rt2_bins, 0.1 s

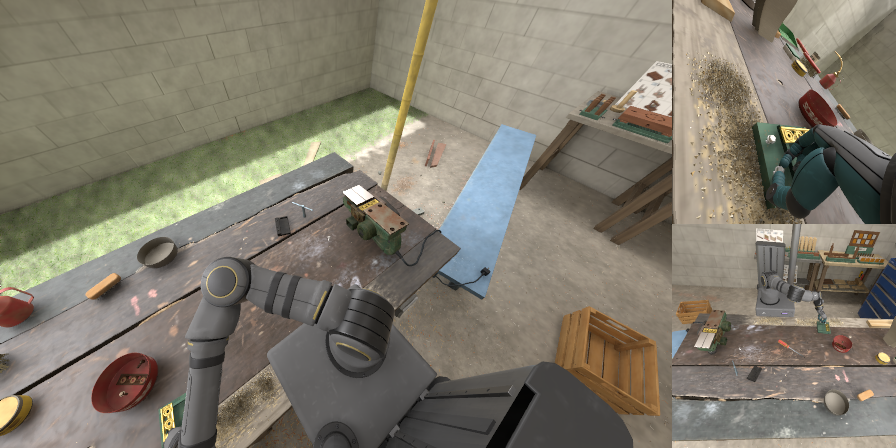R 155 421 820, 0 0 -100, 85 53 -1, 2, tips 15 27 90, 15 47 92, 6 37 57. Base. Head -38 52. Camera -1 113 1558, 49 -39 -78, -62 -78 0

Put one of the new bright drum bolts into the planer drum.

0 128 128 129 128 128 128 254 128 128 128 128 128 128 128 128 128 128 128 128 128 128
